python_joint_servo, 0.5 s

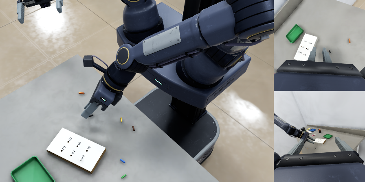R joints 39 10 0 120 71 80 51, 410 -235 227, 53 84 -7, 82 -53 -20, 110. L joints 6 29 32 125 78 -26 50, 469 52 77, 57 -27 -78, -73 -60 -33, 22. Torso joints 481. Camera 681 494 777, -41 -45 -79, -74 67 0
right.servo_j([0.677, 0.168, -0.005, 2.098, 1.241, 1.399, 0.890])
right.gripper.move(0.110)
left.servo_j([0.106, 0.511, 0.559, 2.179, 1.361, -0.462, 0.876])
left.gripper.move(0.022)
torso.move(0.481)

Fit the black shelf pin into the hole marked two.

right.servo_j([0.678, 0.169, -0.005, 2.098, 1.242, 1.398, 0.888])
left.servo_j([0.282, 0.748, 0.765, 2.366, 0.671, -0.841, 1.741])
